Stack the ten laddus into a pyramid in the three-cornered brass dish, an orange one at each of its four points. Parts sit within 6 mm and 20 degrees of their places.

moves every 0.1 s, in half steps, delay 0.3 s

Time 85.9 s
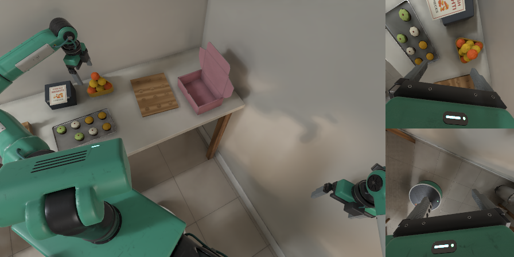C560 R626670281500600499586500450110e601622192 L393688424501600500509500600110e330654359

hold
hold
hold
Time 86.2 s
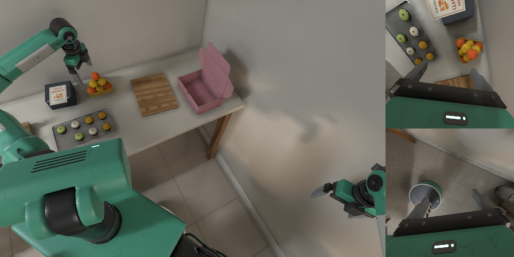C560 R626670281500600499586500450110e601622192 L393688424501600500509500600110e330654359

done
